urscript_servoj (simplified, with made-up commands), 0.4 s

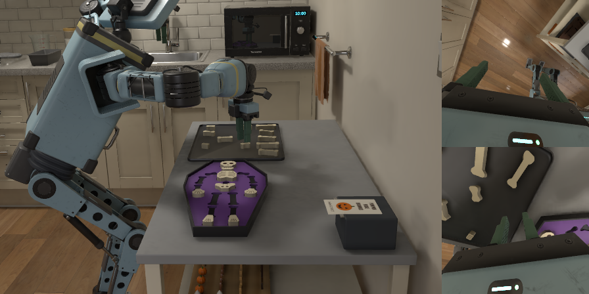R joints 135 70 -102 114 -87 88 30, 463 -366 73, 0 -1 -100, 23 -97 1, 30. L joints 37 120 19 105 126 -102 23, 376 441 322, 0 0 -100, 0 -100 0, 110. Torso joints 316. Base. Camera -89 -1840 555, 29 91 -31, 95 -31 -3
right: servoj([2.3557, 1.2191, -1.7802, 1.9865, -1.5170, 1.5351, 0.5254])
right: rq_move(186)
left: servoj([0.6501, 2.0990, 0.3390, 1.8306, 2.2014, -1.7867, 0.4048])
left: rq_move(0)
set_torso([0.316])
set_base([0.000, 0.000, 0.0000])

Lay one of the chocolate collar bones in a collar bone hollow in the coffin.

right: servoj([2.3251, 0.9837, -1.7779, 1.9112, -1.4998, 1.4846, 0.8814])
left: servoj([0.6520, 2.0992, 0.3397, 1.8303, 2.2030, -1.7880, 0.4053])
set_torso([0.315])
set_base([0.000, 0.000, -0.0001])
